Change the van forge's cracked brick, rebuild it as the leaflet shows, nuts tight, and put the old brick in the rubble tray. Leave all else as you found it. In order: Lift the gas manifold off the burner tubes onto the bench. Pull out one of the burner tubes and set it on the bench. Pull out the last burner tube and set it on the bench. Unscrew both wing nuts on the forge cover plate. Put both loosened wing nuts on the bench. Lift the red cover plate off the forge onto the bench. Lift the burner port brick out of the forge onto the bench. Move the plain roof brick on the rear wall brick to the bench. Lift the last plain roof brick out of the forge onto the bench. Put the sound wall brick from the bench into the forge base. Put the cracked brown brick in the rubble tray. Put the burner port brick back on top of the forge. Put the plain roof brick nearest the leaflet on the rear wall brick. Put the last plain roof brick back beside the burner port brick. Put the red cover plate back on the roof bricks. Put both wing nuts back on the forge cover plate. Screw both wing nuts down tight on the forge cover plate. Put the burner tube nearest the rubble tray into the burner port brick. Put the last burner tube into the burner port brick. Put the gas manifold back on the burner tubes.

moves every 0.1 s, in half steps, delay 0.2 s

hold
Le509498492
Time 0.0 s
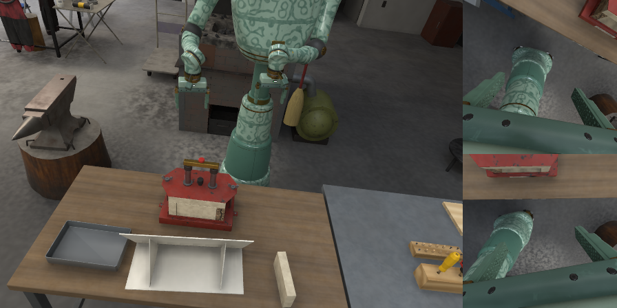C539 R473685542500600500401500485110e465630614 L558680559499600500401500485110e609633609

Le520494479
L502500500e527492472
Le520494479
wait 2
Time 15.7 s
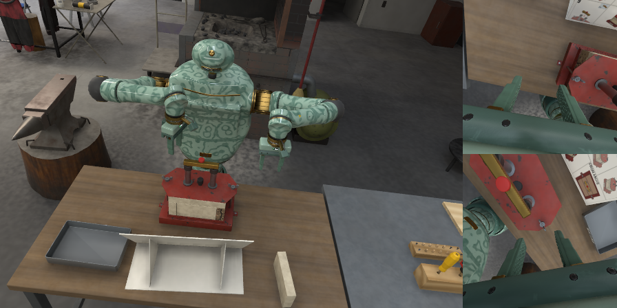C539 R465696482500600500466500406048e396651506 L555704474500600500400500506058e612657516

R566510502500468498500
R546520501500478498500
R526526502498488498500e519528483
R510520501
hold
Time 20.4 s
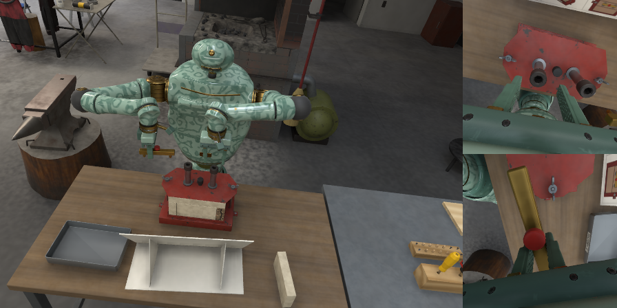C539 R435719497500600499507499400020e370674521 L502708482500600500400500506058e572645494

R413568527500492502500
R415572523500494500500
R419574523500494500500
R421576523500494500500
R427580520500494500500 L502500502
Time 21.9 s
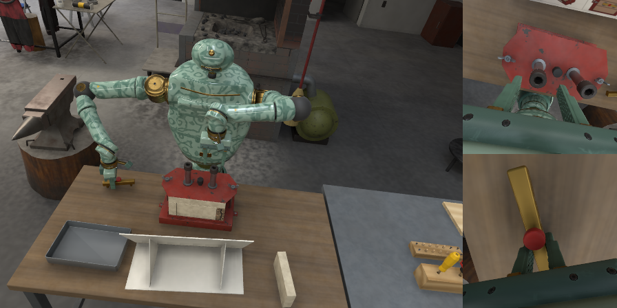C539 R389780509500600500520500402020e355688562 L502708483500600500400500506058e572645493

hold
L500516504
L500532506
L500546504
L502552502
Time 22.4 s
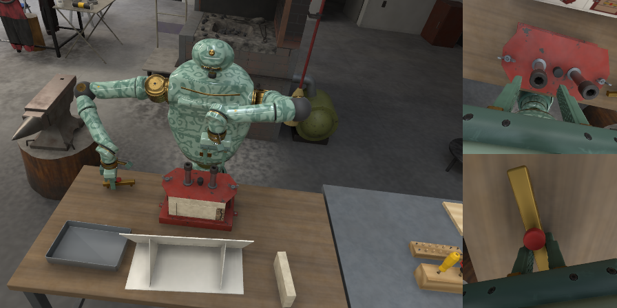C539 R389780509500600500520500402020e355689562 L502711483500600500400500506058e572646493

L502546502
L500532500
L498516500
hold
hold
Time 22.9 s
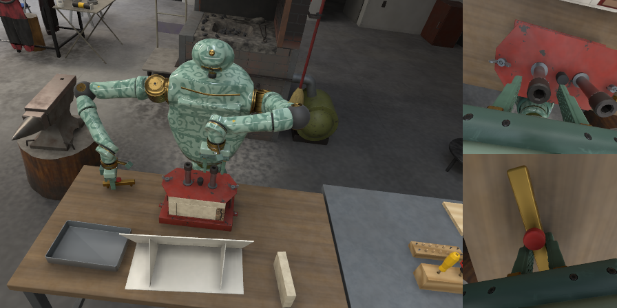C539 R389780509500600500520500402020e355689562 L502722483500600500400500506058e572652490

hold
R500498500
hold
hold
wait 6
R500498500500500500538 L502500502500500500460
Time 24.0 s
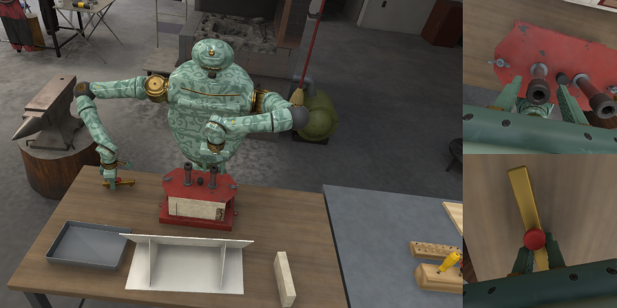C539 R389780509500600500520500402020e355689561 L502722483500600500400500506058e572653490

L502500502500500500460
L500500502500500500460
R500500502 L500500500500500500490
R500488502 L500500500500500500490
R500466502 L500500500500500500490
R502442500 L500492500
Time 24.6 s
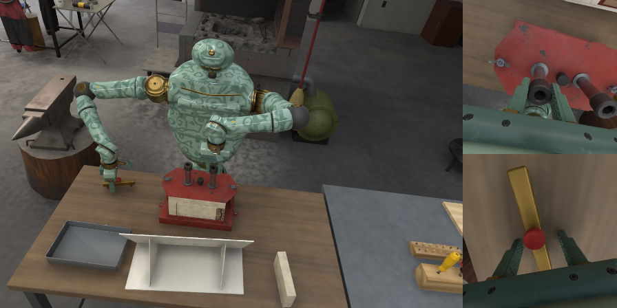C539 R389780509500600500520500402058e355689561 L502722484500600500400499506033e572653490

R502424500 L500480500
R510412497500506500500 L500458502
R528406494500516498500 L500434502
R545412489500526498500 L508422498
R557422485502534500500 L524422493
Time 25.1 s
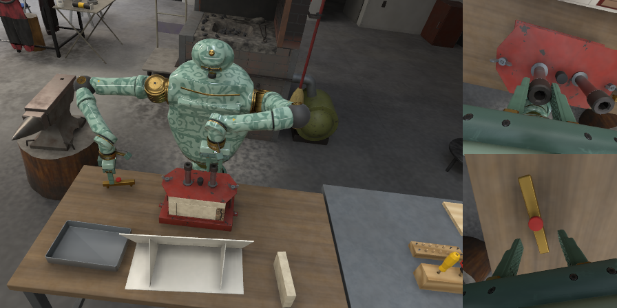C539 R390762508500600499517499401058e354683567 L502716484500600500400500506033e572648492

R563432482502538500500 L547440485
R565440482502538500500 L573462476
R565446484502538500500 L592488470
R567448482500538500500 L602508470
R565452482500538500500 L602522470
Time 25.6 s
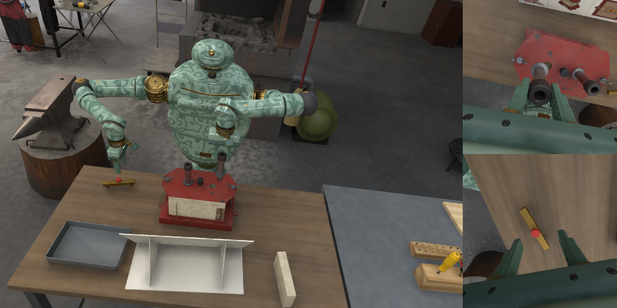C539 R403744505500600499489499401058e355685558 L511702480499600500400499506033e581643498

R565454482500540498500 L602532468
R563458484502540498500e528484424 L598538468
R563460484502538500500 L596544470
R563460482500538500500 L597548472
R565462482500538498500 L597550472502500498500
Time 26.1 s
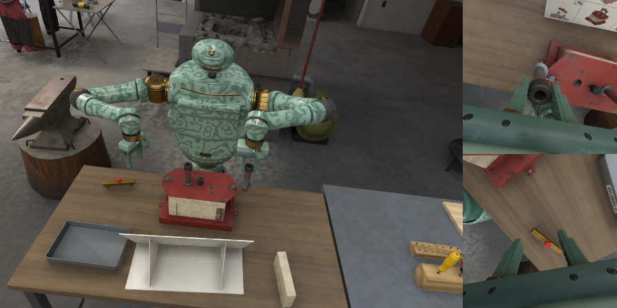C539 R420732500500600500455500411058e360685539 L537708472499600500400499506033e601653505

R563464484500538498500 L593552472
R563466484500538500500 L589556473
R563466484500538500500 L589558473
R563466484500538500500 L587560473
R563468482500538498500 L583564475
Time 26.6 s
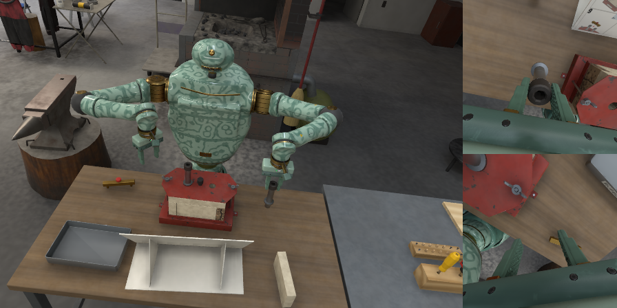C539 R437722495500600500427499431058e370677521 L561722464500600501400500506033e613665513

R563470482500538498500 L581568475
R563472484500538498500 L577572475
R563474484500538498500 L571576478
R563476484500538498500 L555572485
R563478482500538500500e558470470 L533562490
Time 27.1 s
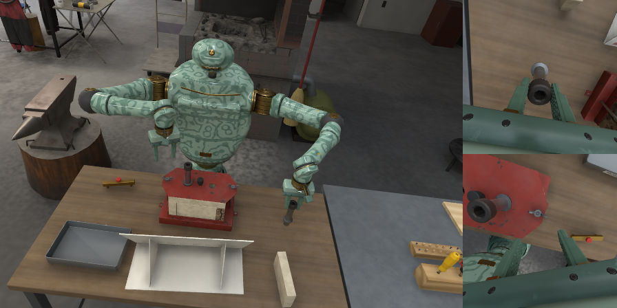C539 R454714490500600500408500461058e384665508 L583739457500600501400500506033e619676518

R561482484498538500500 L514546495
R561488484498536498500 L502532498
R551498487500530498500 L498516500
R536512492500522498500 L498506500500502500500
R520516495500514498500
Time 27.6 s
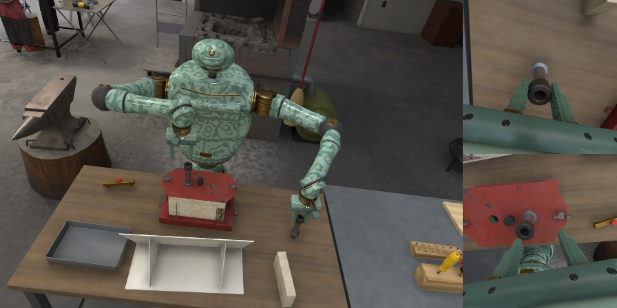C539 R470709486499600500400499495058e400656501 L592755455500600500400500505033e619682518

R508510496
R502502498
hold
hold
R500522502
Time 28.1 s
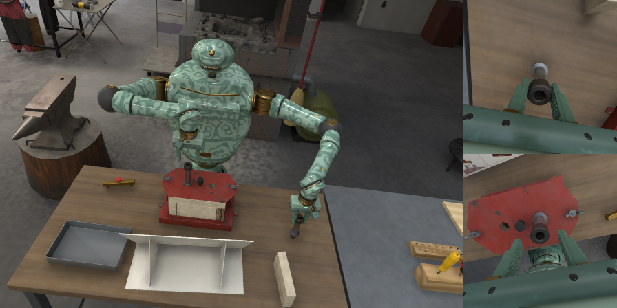C539 R476712484500600500400500506058e405656499 L592755454500600500400500506033e619682518

R500544502500500502500
R500550500
R500542500
R500524502e498526494
Re496512498
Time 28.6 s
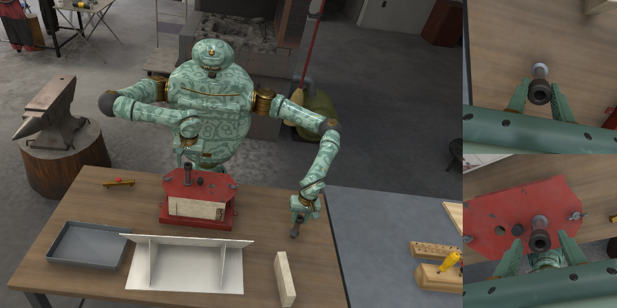C539 R476720484499600500400499506058e405661497 L592755454500600500400500506033e619682518

R500500500
hold
hold
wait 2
R502498498
hold
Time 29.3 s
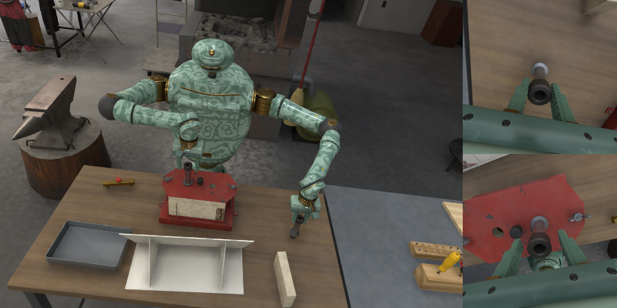C539 R475722485499600500400499506058e405663497 L592755454500600500400500506033e619682518

hold
R500500500
hold
L500498500
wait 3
R500500502500500500460 L498500500500500500529
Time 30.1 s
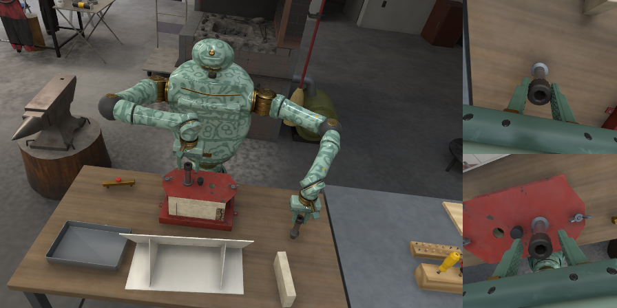C539 R476722484499600500400499506058e405663497 L592755454500600501400500506033e619682518

R500500502500500500460
R500500500500500500460
R500500500500500500490 L500498502
R500500500500500500490
R500500502500500500490 L500482502
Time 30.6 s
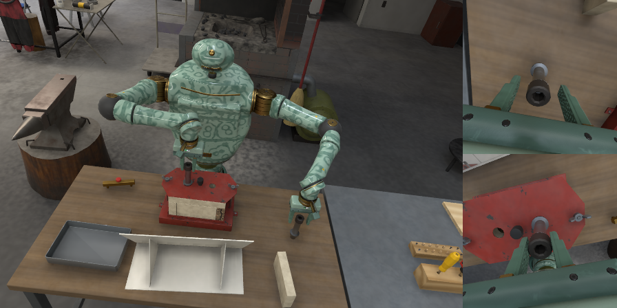C539 R476722484499600500400499506033e405663497 L592755454500600501400500506062e618682518

L498458502
R500490502 L488440505
R500476502 L475432510
R498452500 L447434519
R498428500 L420440529500500500500
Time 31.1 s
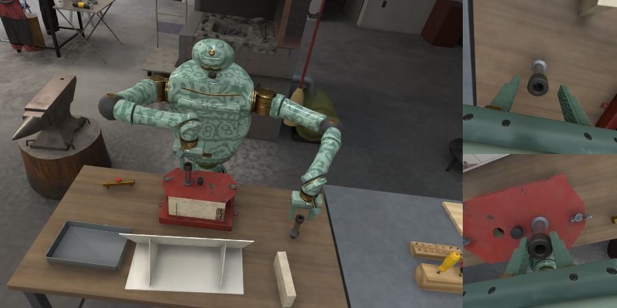C539 R476721484499600500400499506033e405662497 L590746455500600500400500506062e619678519

R486418501 L402452536
R468422500 L394462538
R438444498 L392472539
R412468495e428500538 L390478539
R395490494e414522543 L388488541e457470456
